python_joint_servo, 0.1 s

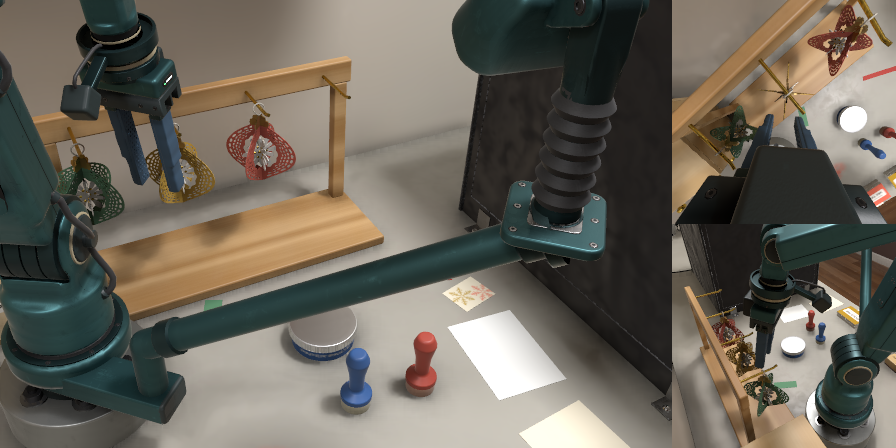R joints -14 -23 130 -2 65 15, 169 -10 164, 17 0 -99, 0 -100 0, 30. Camera -378 -377 578, 76 24 -60, 31 -95 2
arm.servo_j([-0.236, -0.409, 2.262, -0.043, 1.126, 0.253])
arm.gripper.move(0.030)

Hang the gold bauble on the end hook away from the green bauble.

arm.servo_j([-0.220, -0.352, 2.282, -0.043, 1.046, 0.240])
